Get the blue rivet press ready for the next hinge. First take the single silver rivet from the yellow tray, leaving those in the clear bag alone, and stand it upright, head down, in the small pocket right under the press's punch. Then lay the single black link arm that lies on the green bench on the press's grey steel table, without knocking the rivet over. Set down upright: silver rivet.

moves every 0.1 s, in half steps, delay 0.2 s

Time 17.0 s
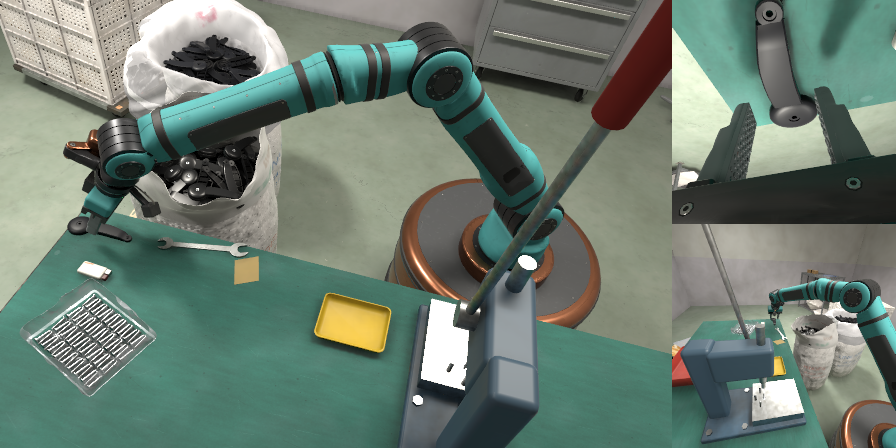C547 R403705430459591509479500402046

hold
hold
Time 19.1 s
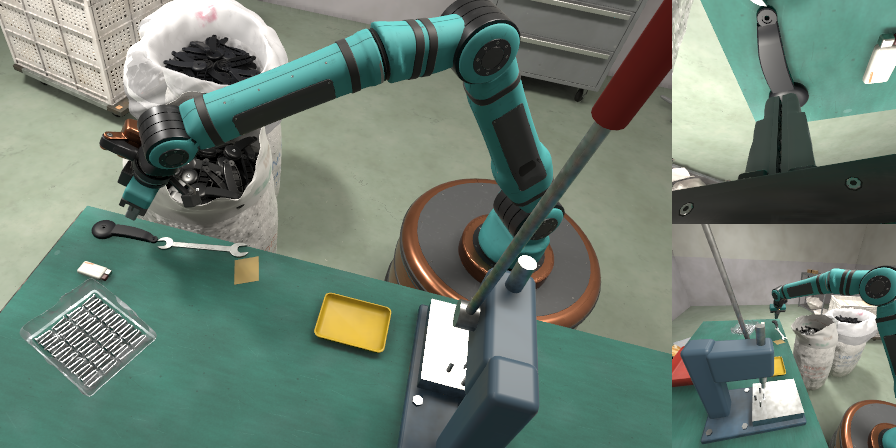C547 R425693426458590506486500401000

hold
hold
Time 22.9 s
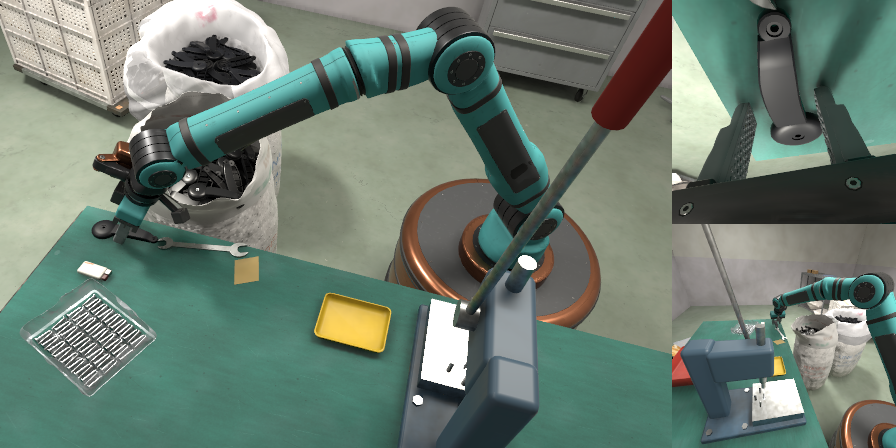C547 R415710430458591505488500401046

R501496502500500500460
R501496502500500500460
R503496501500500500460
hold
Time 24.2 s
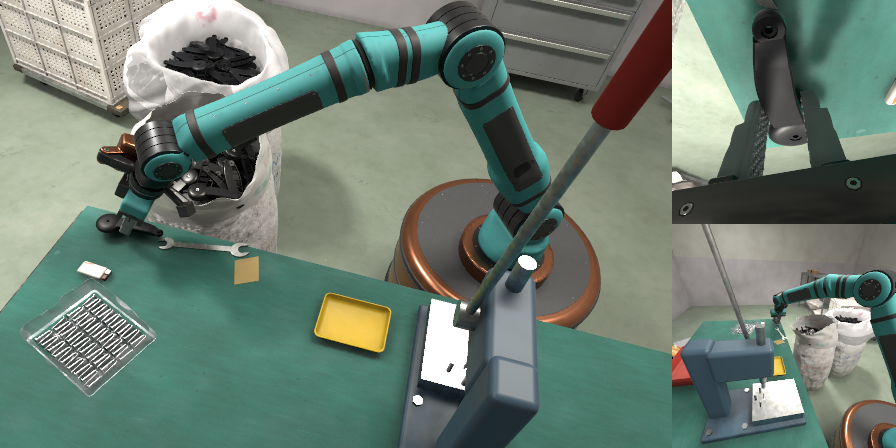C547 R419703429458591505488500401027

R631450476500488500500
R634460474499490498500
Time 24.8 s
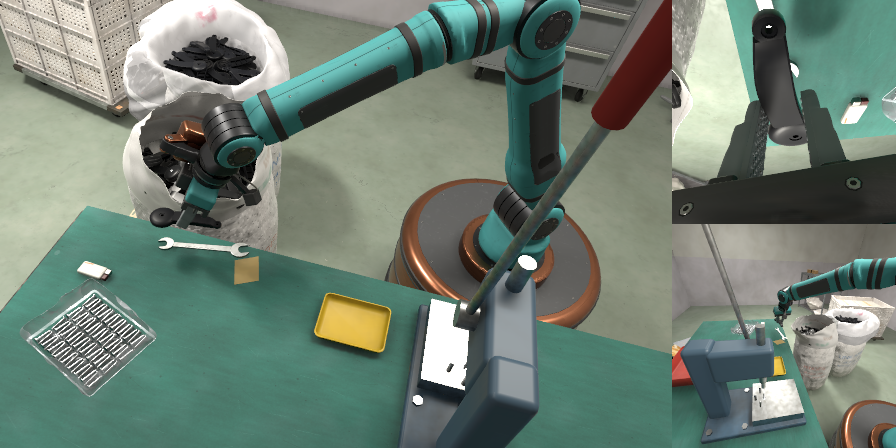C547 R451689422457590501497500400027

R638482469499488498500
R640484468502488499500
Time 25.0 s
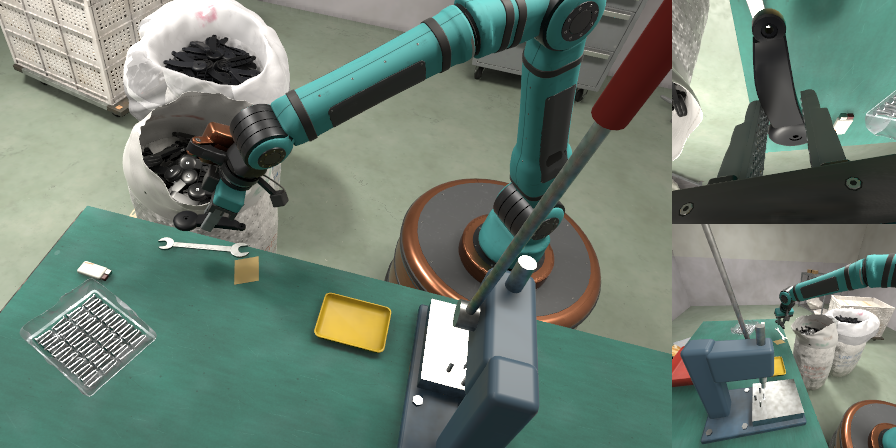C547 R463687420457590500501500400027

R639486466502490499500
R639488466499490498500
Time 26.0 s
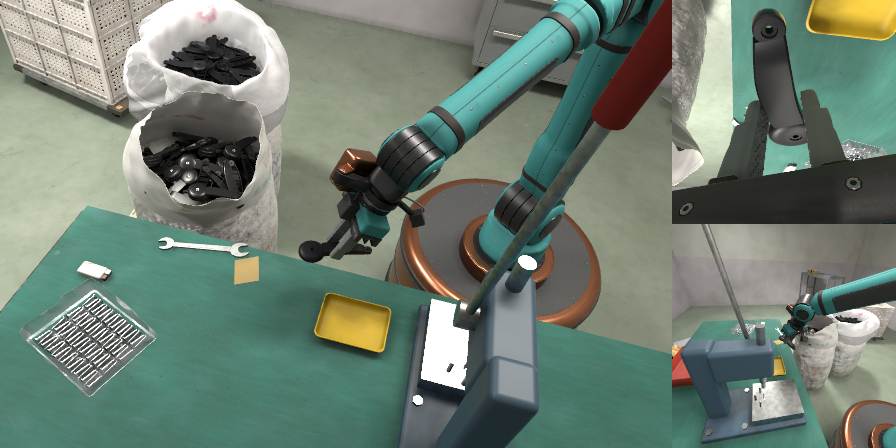C547 R522684405458590493517500402027

R635506452499488498500
R633508449499488498500
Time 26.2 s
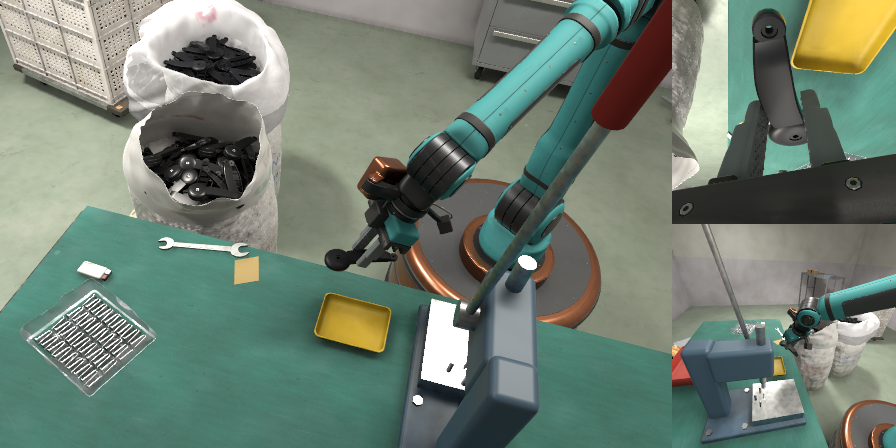C547 R534684401458590492520500402027

R631510445499488498500
R628516440501488497500
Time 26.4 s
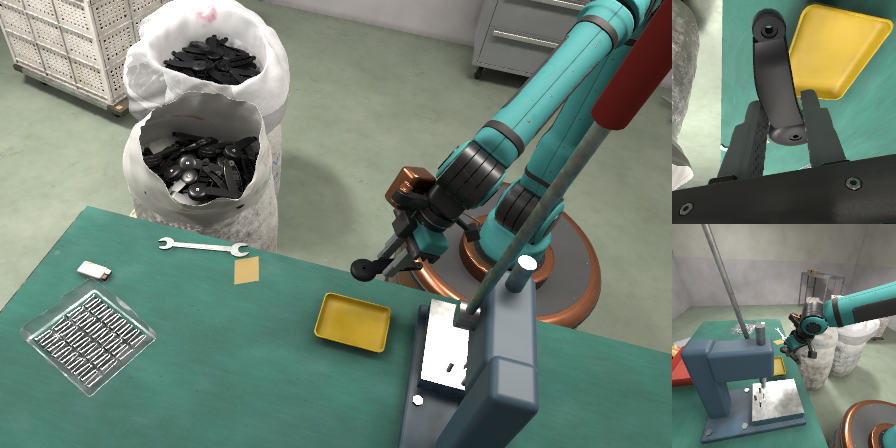C547 R545684397458590490523500403027

R623520436499490498500
R606530435499492498500
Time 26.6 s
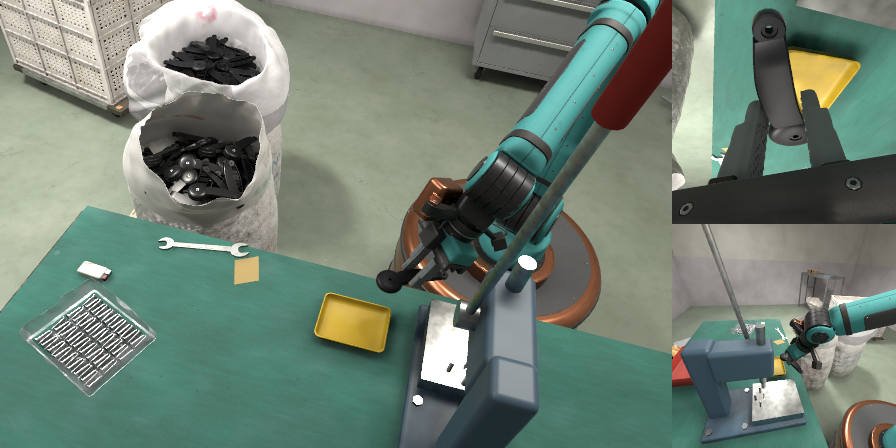C547 R556685392458590489527500404027

R588536437499494498500
R559538447
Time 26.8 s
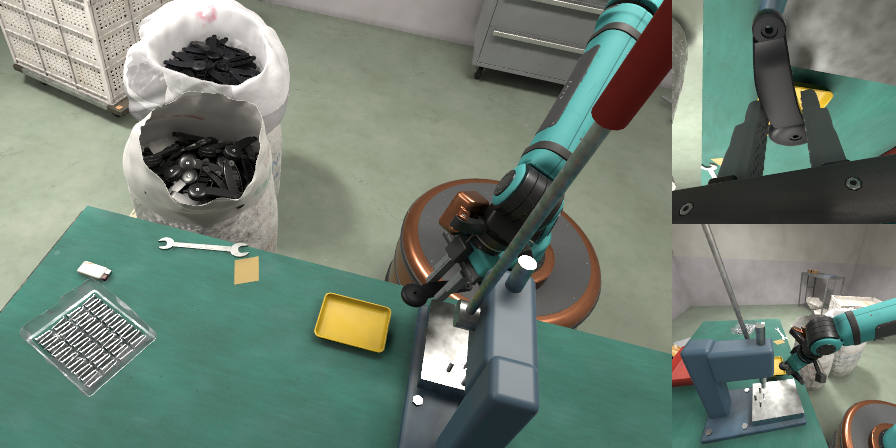C547 R567687387459590488530501405027

R537536461
R517526478
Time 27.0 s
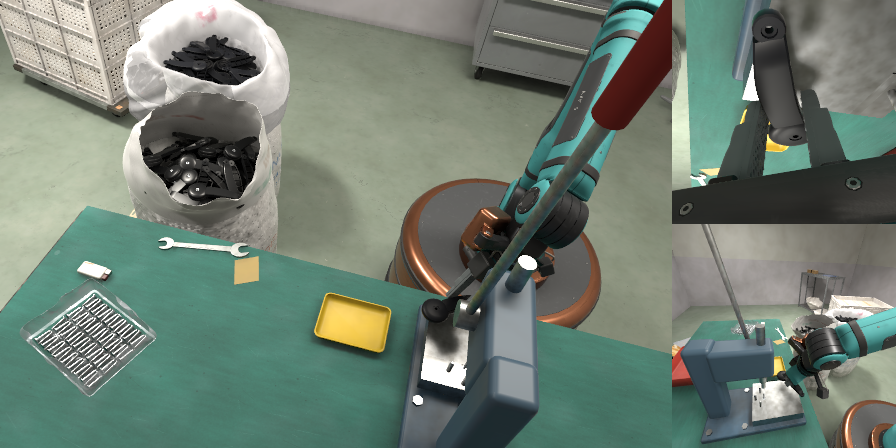C547 R575690381459590487532501405027

R507516489
hold
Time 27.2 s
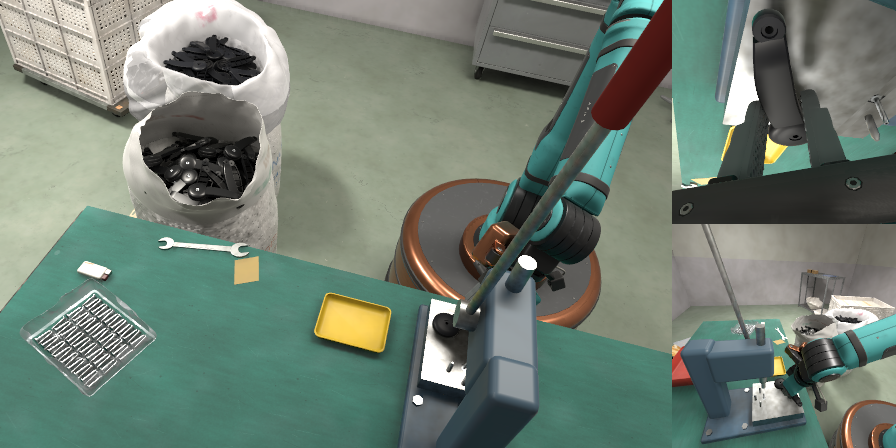C547 R579694377459590487532501405027

hold
hold
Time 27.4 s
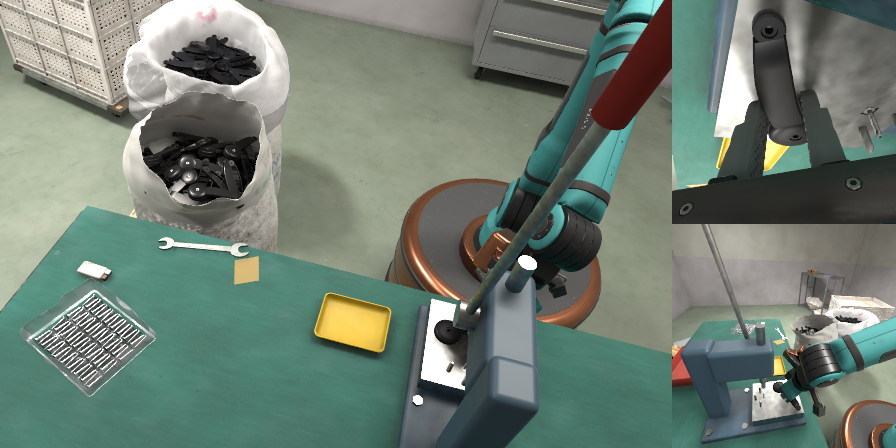C547 R580696376460590486532500405027

hold
hold
R499500503
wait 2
R499500503500500500514
hold
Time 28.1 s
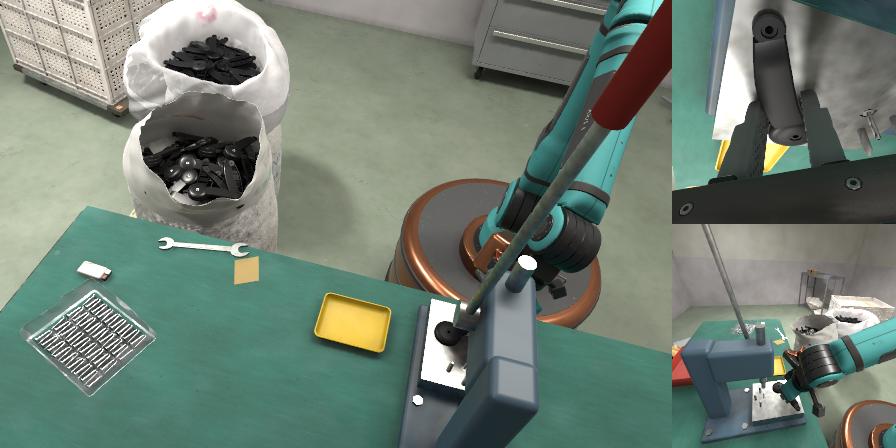C547 R580696376460591486532500405027

hold
hold
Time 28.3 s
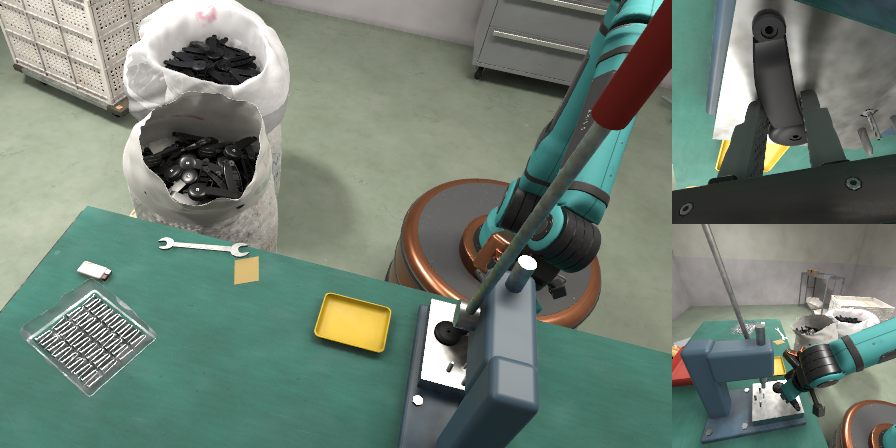C547 R580696376460591486532500405032

R501496502
R499490503
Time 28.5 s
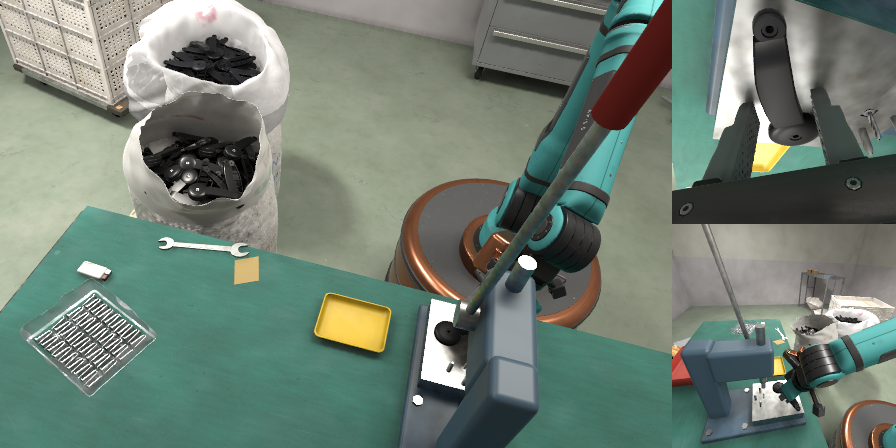C547 R580696376460591486532500405041

R502476508
R503458517
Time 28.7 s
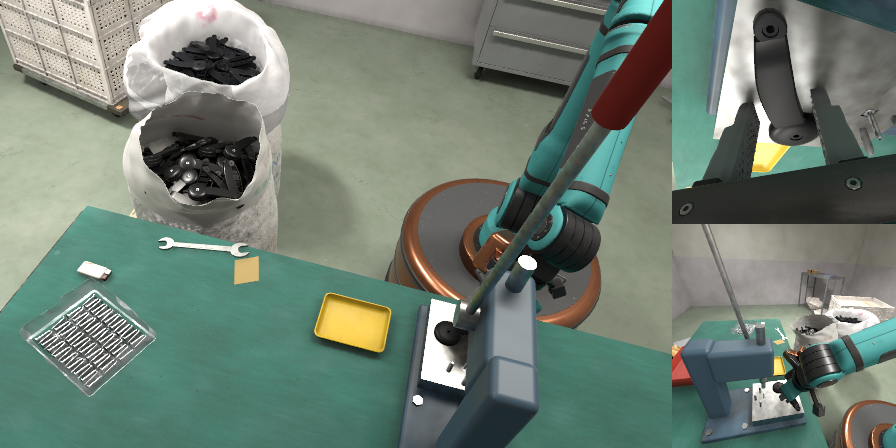C547 R580696376460591486532500405041

R507438531
R510424548
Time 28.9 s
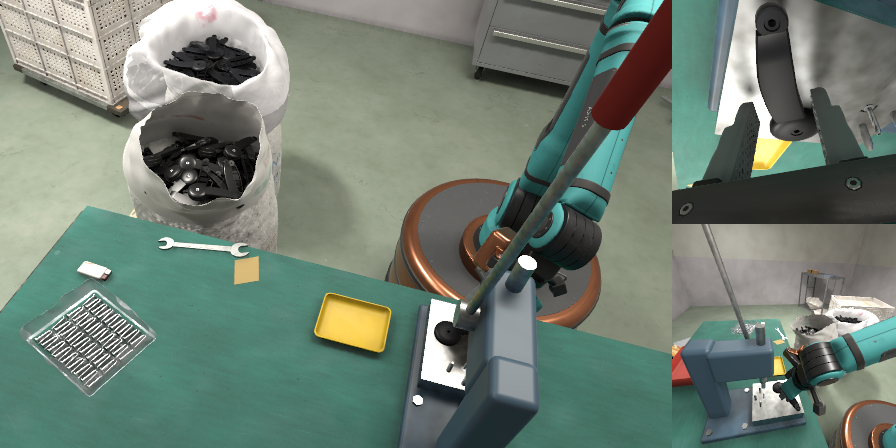C547 R580694377460591486532500405041

R516418565
R520418582
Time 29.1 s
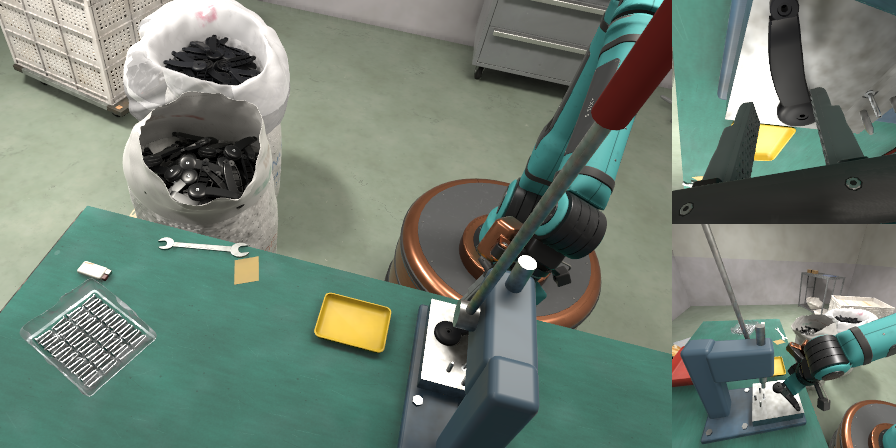C547 R581689379460591486532500405041

R521424588
R522432590
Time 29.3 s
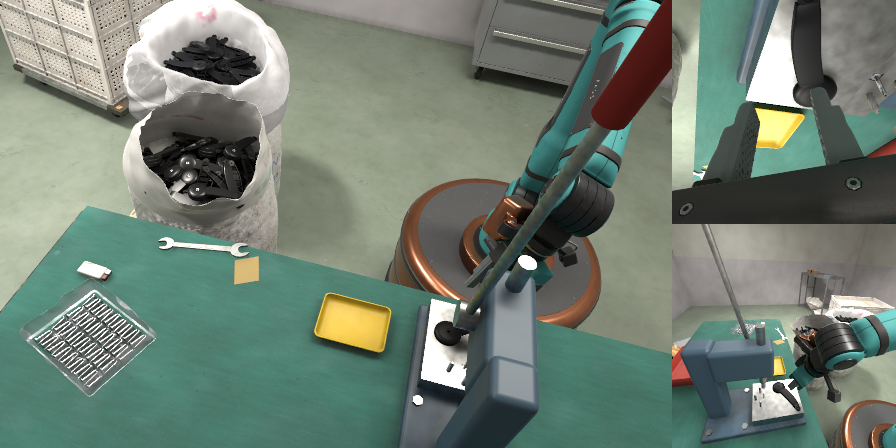C547 R582681385460590486533500405041

R519446577
R515462559
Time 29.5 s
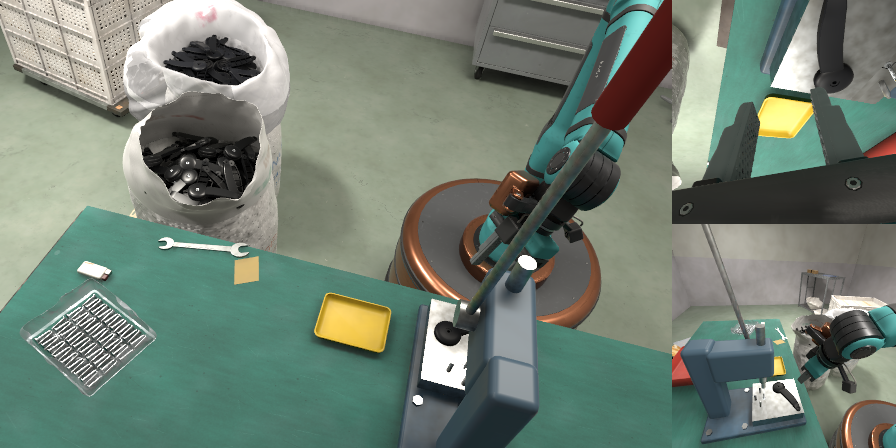C547 R584675393460590486533500405041

R509478537
hold
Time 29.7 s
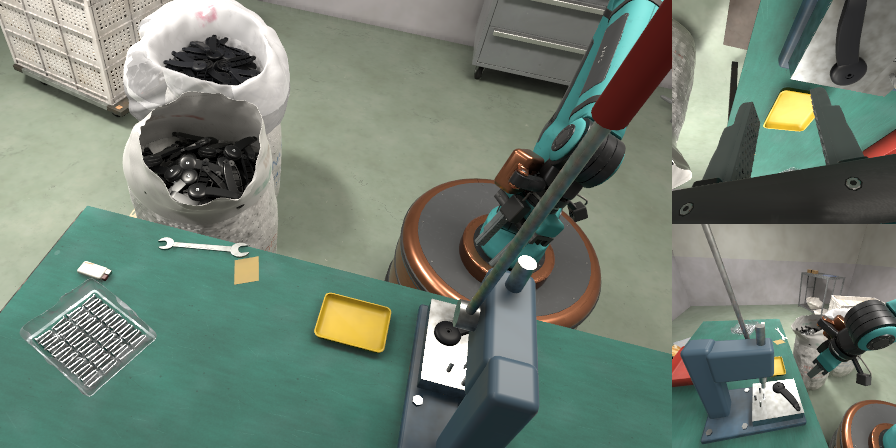C547 R586670399460590486533499405041

hold
R499498503
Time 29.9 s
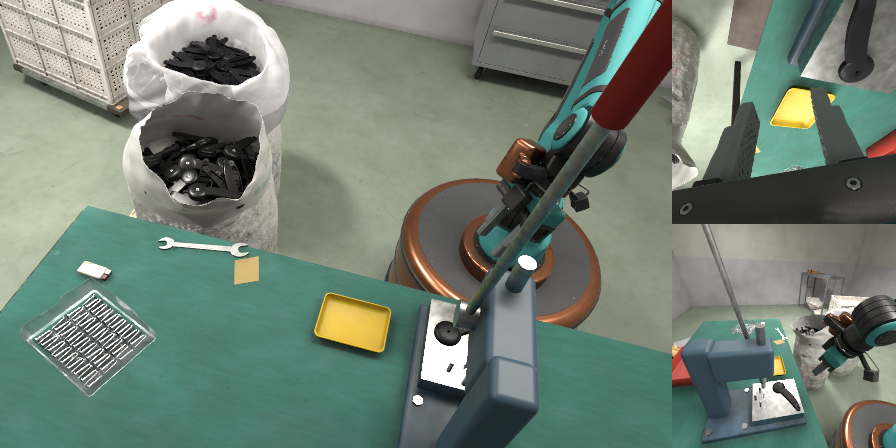C547 R586669402460590486532500405041

hold
hold
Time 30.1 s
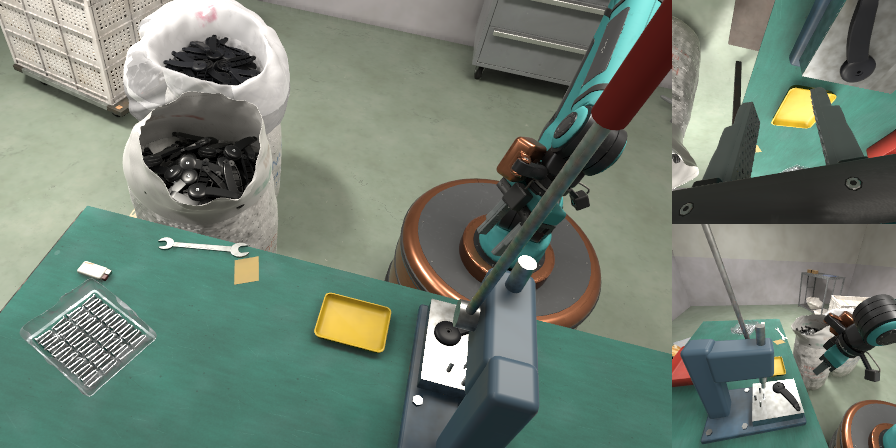C547 R586669403460591486532500405041

hold
hold
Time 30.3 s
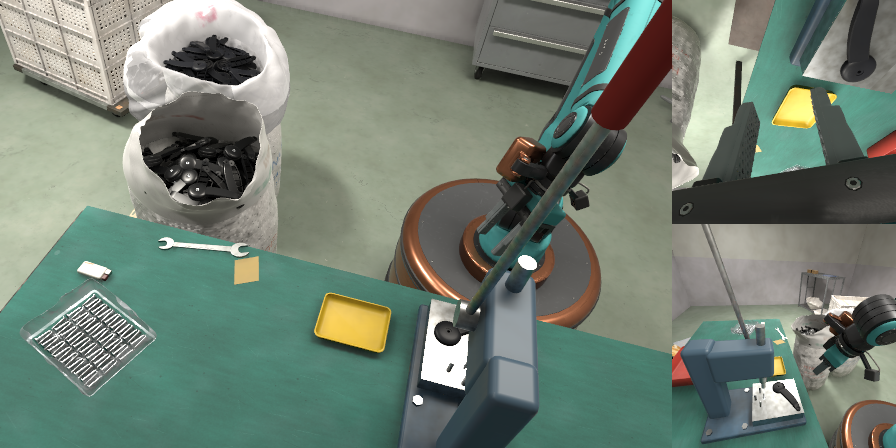C547 R586669403460591486532500405041

hold
hold
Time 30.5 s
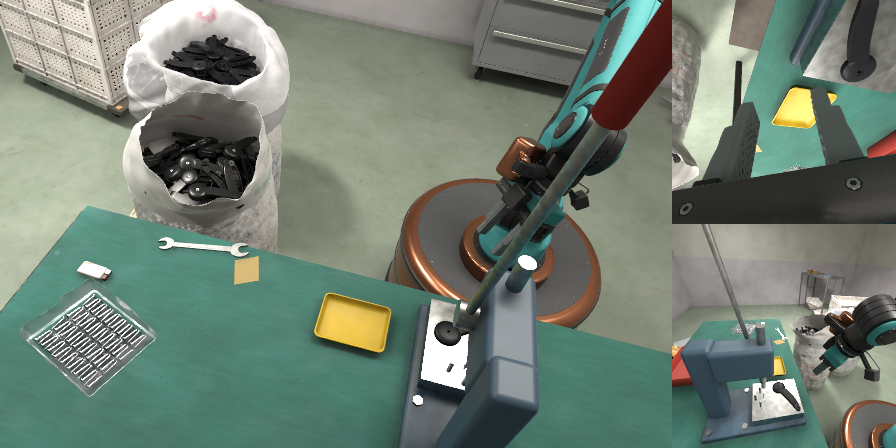C547 R586669403460591486532500405041

hold
hold
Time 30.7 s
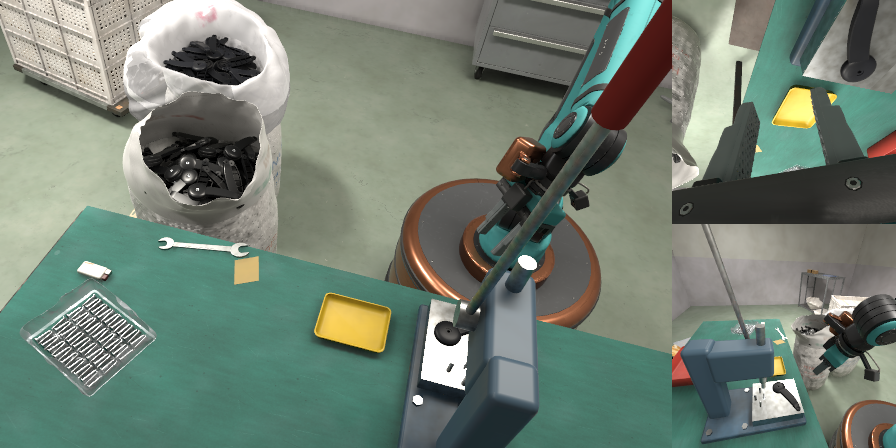C547 R586669403460591486532500405041

done
